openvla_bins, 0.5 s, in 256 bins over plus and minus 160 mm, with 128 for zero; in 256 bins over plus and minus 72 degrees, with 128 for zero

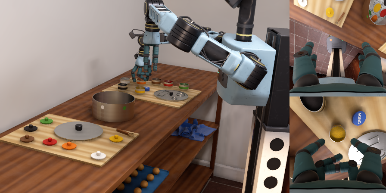R -12 -89 2443, -6 95 31, 86 -11 50, 61, tips 19 -38 131, 19 39 131, -19 -20 84, -19 5 118. L 21 -132 1823, -6 95 30, -1 -30 95, 112, tips 19 66 131, 19 -66 131, -19 -66 131, -19 66 131. Base. Camera 1536, 6 -95 -30

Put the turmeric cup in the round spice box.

128 133 130 128 128 128 139 128 128 128 128 128 128 128 128 128 128 128 128 128 128 128 128 128 128 255 128 128 128 128 128 128 128 128 128 128 128 128 128 128 128
